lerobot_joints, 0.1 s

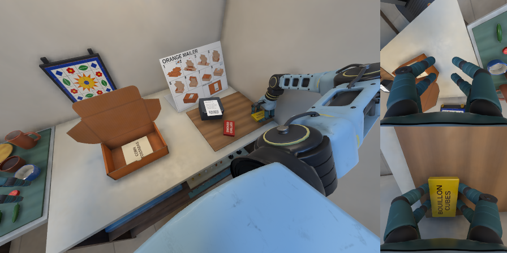R joints 48 103 -86 74 112 -57 -19, 248 -683 23, 0 0 -100, 96 -28 0, 46, tips 19 -31 131, 19 31 131, -19 31 131, -19 -31 131. L joints 101 66 -96 102 107 -84 -94, 470 260 202, 0 -26 -97, 64 74 -20, 30, tips 19 23 131, 19 -23 131, -19 -23 131, -19 23 131. Torso joints 736. Base. Head -40 52. Camera 110 -50 579, 47 -39 -79, -64 -77 0
{"right_j1.pos": 47.5, "right_j2.pos": 102.9, "right_j3.pos": -85.8, "right_j4.pos": 73.6, "right_j5.pos": 112.1, "right_j6.pos": -57.5, "right_j7.pos": -19.0, "right_grip.pos": 41, "right_thumb_x.pos": 18.6, "right_thumb_y.pos": -30.7, "right_thumb_z.pos": 130.6, "right_index_x.pos": 18.6, "right_index_y.pos": 31.5, "right_index_z.pos": 130.9, "right_middle_x.pos": -18.6, "right_middle_y.pos": 31.5, "right_middle_z.pos": 130.9, "right_ring_x.pos": -18.6, "right_ring_y.pos": -30.8, "right_ring_z.pos": 131.0, "left_j1.pos": 100.9, "left_j2.pos": 65.8, "left_j3.pos": -96.1, "left_j4.pos": 102.2, "left_j5.pos": 107.2, "left_j6.pos": -83.8, "left_j7.pos": -94.0, "left_grip.pos": 27, "left_thumb_x.pos": 18.6, "left_thumb_y.pos": 22.9, "left_thumb_z.pos": 131.0, "left_index_x.pos": 18.6, "left_index_y.pos": -23.0, "left_index_z.pos": 131.1, "left_middle_x.pos": -18.6, "left_middle_y.pos": -22.8, "left_middle_z.pos": 131.2, "left_ring_x.pos": -18.6, "left_ring_y.pos": 23.1, "left_ring_z.pos": 130.7, "t1.pos": 736.1, "forward.pos": 0.0, "left.pos": 0.0, "turn_left.pos": 0.0, "pan.pos": -39.9, "tilt.pos": 52.0}

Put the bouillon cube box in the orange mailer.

{"right_j1.pos": 47.7, "right_j2.pos": 103.9, "right_j3.pos": -85.1, "right_j4.pos": 74.5, "right_j5.pos": 111.8, "right_j6.pos": -58.3, "right_j7.pos": -18.7, "right_grip.pos": 28, "right_thumb_x.pos": 18.6, "right_thumb_y.pos": -16.7, "right_thumb_z.pos": 127.6, "right_index_x.pos": 18.6, "right_index_y.pos": 9.5, "right_index_z.pos": 124.9, "right_middle_x.pos": -18.6, "right_middle_y.pos": 9.4, "right_middle_z.pos": 124.9, "right_ring_x.pos": -18.6, "right_ring_y.pos": -8.8, "right_ring_z.pos": 125.0, "left_j1.pos": 100.9, "left_j2.pos": 65.9, "left_j3.pos": -96.1, "left_j4.pos": 102.2, "left_j5.pos": 107.2, "left_j6.pos": -83.8, "left_j7.pos": -94.0, "left_grip.pos": 26, "left_thumb_x.pos": 18.6, "left_thumb_y.pos": 23.4, "left_thumb_z.pos": 131.2, "left_index_x.pos": 18.6, "left_index_y.pos": -23.0, "left_index_z.pos": 131.6, "left_middle_x.pos": -18.6, "left_middle_y.pos": -23.2, "left_middle_z.pos": 131.7, "left_ring_x.pos": -18.6, "left_ring_y.pos": 23.5, "left_ring_z.pos": 130.8, "t1.pos": 736.1, "forward.pos": 0.1, "left.pos": 0.0, "turn_left.pos": 0.0, "pan.pos": -39.9, "tilt.pos": 52.0}
